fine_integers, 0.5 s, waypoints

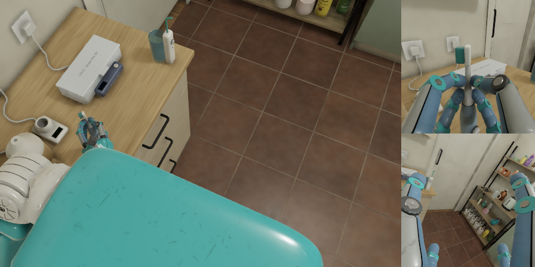R 380 -384 1286, 63 78 -7, 73 -62 -28, 126, tips 0 -73 123, 72 0 123, 0 72 123, -72 0 123. L 276 426 991, 64 77 0, 55 -46 70, 13, tips 0 12 123, 12 0 122, 0 -14 123, -14 0 123. Camera -53 -82 1952, 40 19 -89, 43 -91 0
37965,-38422,128597,-17844,-5528,-14473,12610,0,-7254,12322,7236,0,12328,0,7236,12329,-7237,0,12328,27644,42626,99090,-14744,-16000,-21724,1259,0,1164,12265,1210,0,12230,0,-1435,12259,-1431,0,12270

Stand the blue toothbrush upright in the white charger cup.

37975,-38399,128595,-17845,-5531,-14474,12610,0,-7253,12323,7235,0,12329,0,7235,12329,-7235,0,12329,27588,42591,98166,-14795,-16032,-21650,32,0,520,11954,289,300,11724,0,-254,11622,-415,300,11761
